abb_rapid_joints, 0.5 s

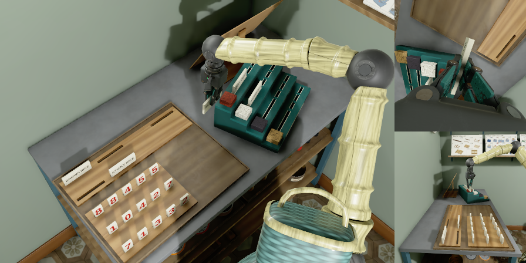R joints 147 31 28 95 -43 -69 95, 788 -278 214, 1 1 -100, 92 39 1, 8. Torso joints 499. Base. Camera -47 293 1337, 52 -31 -80, -52 -85 0
MoveAbsJ [147.4,31.4,28.2,95.2,-43.2,-69.0,95.5], vmax, fine, tool0;
g_MoveTo 8.0;
Set_torso [499.4];
Set_base [0.0,0.0,0.0];

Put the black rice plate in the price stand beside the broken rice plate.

MoveAbsJ [151.3,37.4,24.2,96.0,-45.8,-71.8,88.9], vmax, fine, tool0;
g_MoveTo 0.2;
